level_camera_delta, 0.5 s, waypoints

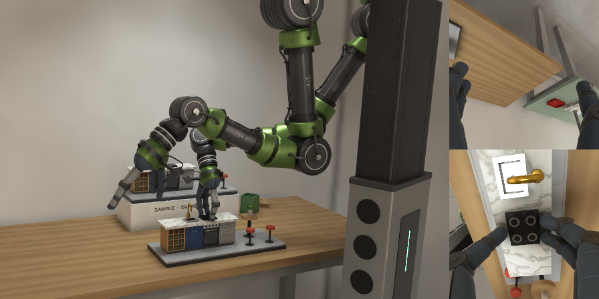R -33 455 1482, 0 100 0, -44 0 90, 40, tips 0 -30 146, 12 27 147, -12 28 146. L -194 307 1106, -35 91 22, -54 0 -84, 126, tips 0 75 145, 12 -74 147, -12 -74 147. Base. Camera 580, 1 17 99, 100 -4 0

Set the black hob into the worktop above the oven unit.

R499484501500502500559t500471500i500531500m500530500 L500500500 B500500500
